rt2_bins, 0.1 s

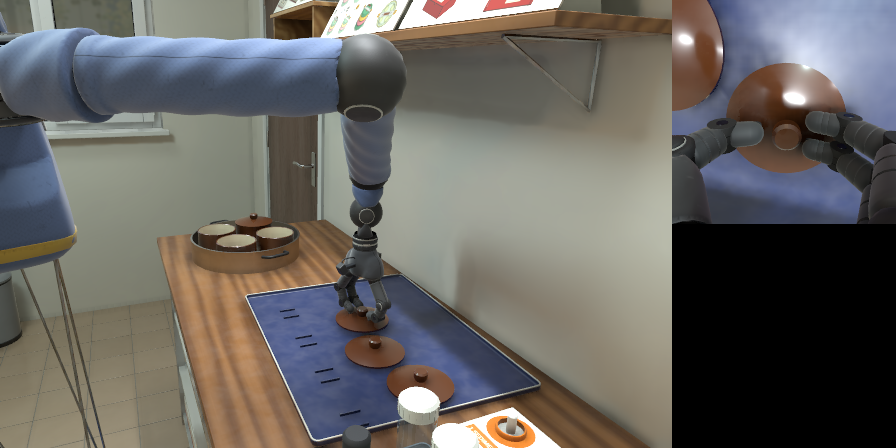R 719 -410 25, 0 0 -100, 7 100 0, 38, tips 0 -31 158, 15 30 160, -15 29 160. Base. Camera -81 -1188 599, 64 71 -29, 74 -67 2

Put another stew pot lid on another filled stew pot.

0 128 128 128 128 128 128 218 128 133 128 128 123 128 128 123 128 128 128 128
